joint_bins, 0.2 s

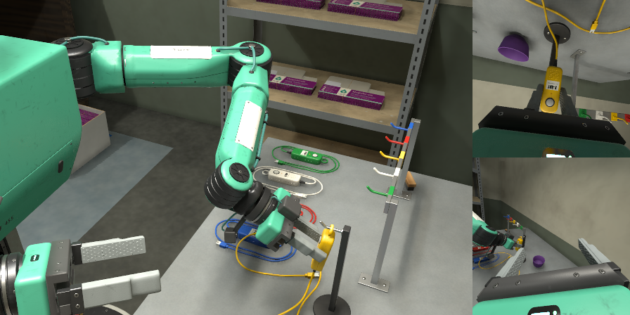R joints 29 63 -4 136 -113 43 -6, 533 -243 409, 78 62 -7, 58 -69 43, 110. L joints 88 31 -100 110 -155 81 -84, 687 98 166, 84 8 -53, -9 100 0, 34. Torso joints 602. Camera 758 -552 805, -28 77 -57, 94 35 1

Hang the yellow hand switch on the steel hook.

128 128 128 128 128 128 128 255 128 128 128 128 128 128 128 152 128
